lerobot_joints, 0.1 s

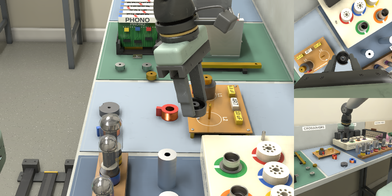R joints 2 14 16 111 -19 46 -127, 524 68 108, 23 -12 -97, -46 -89 0, 41. Torso joints 445. Camera 457 -603 531, -2 85 -53, 100 2 0
{"j1.pos": 1.5, "j2.pos": 13.8, "j3.pos": 15.9, "j4.pos": 110.9, "j5.pos": -18.9, "j6.pos": 45.8, "j7.pos": -127.3, "grip.pos": 37, "t1.pos": 444.9}

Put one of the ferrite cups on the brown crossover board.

{"j1.pos": -7.3, "j2.pos": 19.2, "j3.pos": 13.7, "j4.pos": 100.6, "j5.pos": -21.9, "j6.pos": 56.0, "j7.pos": -103.7, "grip.pos": 32, "t1.pos": 444.8}
